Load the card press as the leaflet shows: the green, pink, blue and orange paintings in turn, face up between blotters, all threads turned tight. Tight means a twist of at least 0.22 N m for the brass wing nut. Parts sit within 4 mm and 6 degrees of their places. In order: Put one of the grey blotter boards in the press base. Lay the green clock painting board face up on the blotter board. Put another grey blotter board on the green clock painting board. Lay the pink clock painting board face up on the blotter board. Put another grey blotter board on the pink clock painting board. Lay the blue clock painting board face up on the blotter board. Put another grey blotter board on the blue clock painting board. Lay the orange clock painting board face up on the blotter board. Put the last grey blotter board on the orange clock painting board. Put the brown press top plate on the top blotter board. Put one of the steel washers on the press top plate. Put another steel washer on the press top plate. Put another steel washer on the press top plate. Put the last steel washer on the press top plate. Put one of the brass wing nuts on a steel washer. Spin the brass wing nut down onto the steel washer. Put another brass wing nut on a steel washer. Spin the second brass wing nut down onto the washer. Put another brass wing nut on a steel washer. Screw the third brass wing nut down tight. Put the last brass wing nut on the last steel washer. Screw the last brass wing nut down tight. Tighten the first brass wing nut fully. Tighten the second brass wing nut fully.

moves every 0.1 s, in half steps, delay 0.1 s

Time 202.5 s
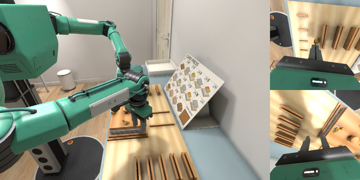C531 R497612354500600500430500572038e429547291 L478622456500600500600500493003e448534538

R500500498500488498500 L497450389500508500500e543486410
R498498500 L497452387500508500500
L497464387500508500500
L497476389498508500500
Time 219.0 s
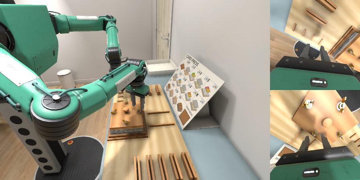C531 R496614393500600500420500561043e446554316 L465613454501600500537500407038e448526539

R496518498
R498518500500500498497
R500516500
R498510500500508500497
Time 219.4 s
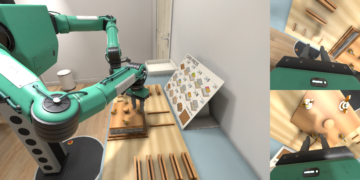C531 R496618393500600500421500561037e445556316 L465613454501600500537500407038e449526539

R498504500500526500500
R498498502500546500497
R498498502500566500500e497510506
R498498500500580500497
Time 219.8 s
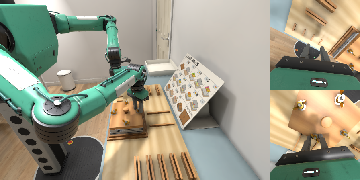C531 R496619393500600500438500578031e445558316 L465613454501600500537500407038e449526539

R498498500500584500500
R496498500500584500497
R498498500500584500500
R498498500500582500497e497516510
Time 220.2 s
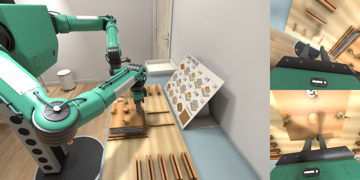C531 R496619393500600500494500600025e443561317 L465613454501600500537500407038e449526539

R498498500500582500500
R498498502500584500497
R498498500500584500500
R498498500500584500497
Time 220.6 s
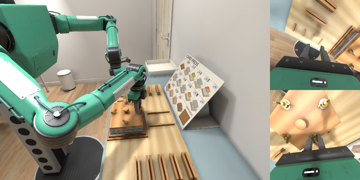C531 R496619393500600500552500585020e441565318 L465613454501600500537500407038e449526539

R498498500500584500500e493518511
R498500500500584500497
R498500500500584500500
R498498500500584500497
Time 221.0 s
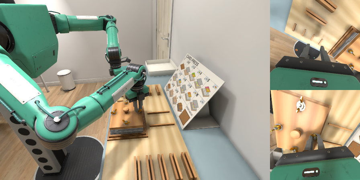C531 R496619393500600500594500533016e439571320 L465613454501600500537500407038e449526539

R498498502500582500500e493522513
R498498502500574500500
R498498502500558500500
R498498500500538500500
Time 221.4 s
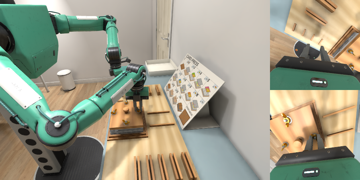C531 R496619393500600500598500481016e437575323 L465613453501600500537500407038e449526539

hold
hold
hold
R498498500500500500530
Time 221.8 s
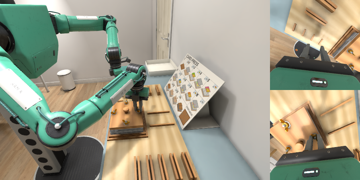C531 R496619393500600500596500474016e436576323 L465613454501600500537500407038e449526539

hold
hold
hold
R498498502500488500500
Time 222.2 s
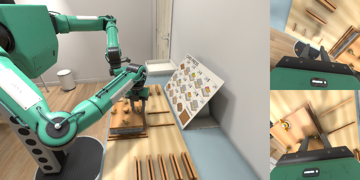C531 R496619393500600500596500474046e436576323 L465613454501600500537500407038e449526539

R498498502500466500500
R498498500500436500500
R498498500502408500500e515470485
R498498500502392500500
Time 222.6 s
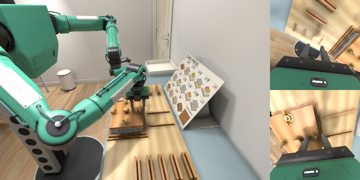C531 R496619393500600500600500507046e437574322 L465613454501600500537500407038e449526539

R498498498500388498500
R498498500500388498500
R498498500500388500500e517466492
R498498500500386500500
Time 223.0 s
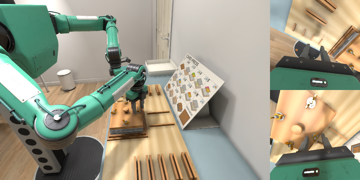C531 R496619393500600500564500577046e440568319 L465613454501600500537500407038e449526539

R498498500500386500500
R498498502500386500500
R498498500500386500500
R498498500500386500500e515472495
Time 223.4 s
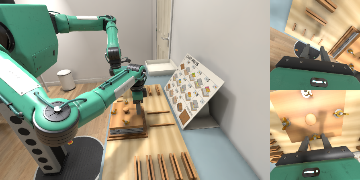C531 R496619393500600500486500599046e443562317 L465613454501600500537500407038e449526539

R498498500500388500500
R498496500500388500500
R498498500500386500500 L498498500
R498498500502398500500
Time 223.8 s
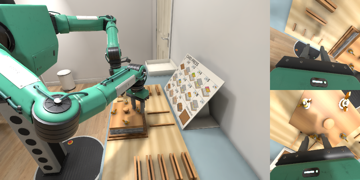C531 R496619393500600500418500557046e445556316 L465613454501600500537500407038e449526539

R498498500500422500500e510480501
R498498500500450500500
R498498500500476500500
R498498500
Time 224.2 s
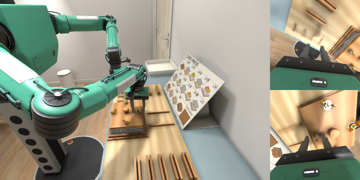C531 R496619393500600500400500510046e447553316 L465613453501600500537500407038e449526539

hold
hold
R498498500500502500497
hold
R498498500500500500497
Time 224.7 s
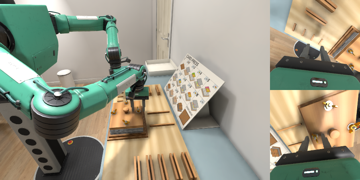C531 R496619393500600500400500509043e447553315 L465613453501600500537500407038e449526539

hold
R498498500500500500497
hold
R498498500500500500497
